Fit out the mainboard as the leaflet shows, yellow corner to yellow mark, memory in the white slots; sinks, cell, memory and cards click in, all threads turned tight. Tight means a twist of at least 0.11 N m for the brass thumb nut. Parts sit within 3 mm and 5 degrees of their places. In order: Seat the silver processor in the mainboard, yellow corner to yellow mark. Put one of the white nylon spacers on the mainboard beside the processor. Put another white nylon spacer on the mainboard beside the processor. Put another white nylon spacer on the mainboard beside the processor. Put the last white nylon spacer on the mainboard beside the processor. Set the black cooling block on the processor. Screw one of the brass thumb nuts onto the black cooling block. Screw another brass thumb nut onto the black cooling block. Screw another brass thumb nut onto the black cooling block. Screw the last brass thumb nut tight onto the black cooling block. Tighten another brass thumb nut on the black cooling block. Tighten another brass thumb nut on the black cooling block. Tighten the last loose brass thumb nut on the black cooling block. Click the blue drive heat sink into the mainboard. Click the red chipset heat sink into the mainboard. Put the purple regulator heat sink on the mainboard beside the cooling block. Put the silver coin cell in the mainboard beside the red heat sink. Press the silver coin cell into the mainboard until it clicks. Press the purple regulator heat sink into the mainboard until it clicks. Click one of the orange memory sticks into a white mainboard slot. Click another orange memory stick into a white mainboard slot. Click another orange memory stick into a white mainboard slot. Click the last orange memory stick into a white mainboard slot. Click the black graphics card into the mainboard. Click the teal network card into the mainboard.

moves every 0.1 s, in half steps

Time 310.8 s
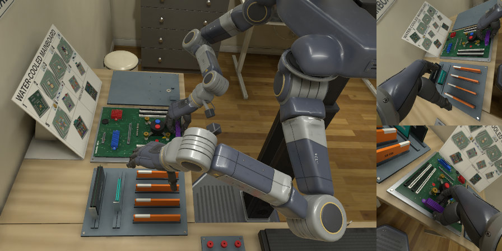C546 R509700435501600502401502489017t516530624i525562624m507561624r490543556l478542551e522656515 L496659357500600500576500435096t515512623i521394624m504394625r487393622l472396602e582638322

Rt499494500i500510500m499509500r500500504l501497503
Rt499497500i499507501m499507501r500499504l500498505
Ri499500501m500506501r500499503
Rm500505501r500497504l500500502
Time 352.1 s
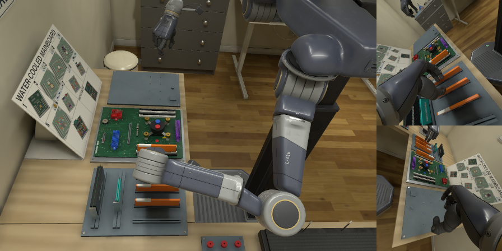C546 R492666510500600500457500410032t515515609i516580609m506544574r490540566l479539560e568600568 L495686371501600501507501400021t515471624i524435625m507436625r490460566l478461559e567644327

L512508426e522488489
L507518450496500502500e514496496
L503522474
L502520492
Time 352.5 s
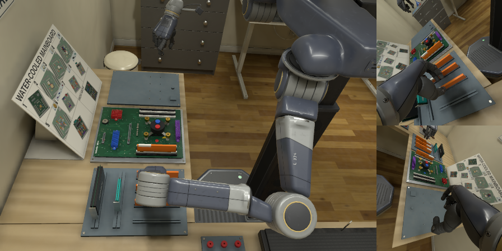C546 R492666510500600500457500410032t515515609i516580609m506544574r490540566l479539560e568600568 L497689359500600499507499400021t515471624i524435625m507436625r490460566l478461559e570643326

hold
L502502502
hold
hold
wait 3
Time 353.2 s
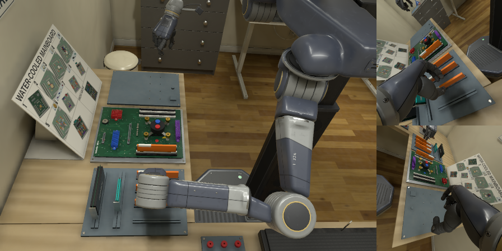C546 R492666510500600500457500410032t515515609i516580609m506544574r490540566l479539560e568600568 L497691359500600498507498400021t515471624i524435625m507436625r490460566l478461559e570644326

L502514500500498500500
L502530500
L502530500
L502522500
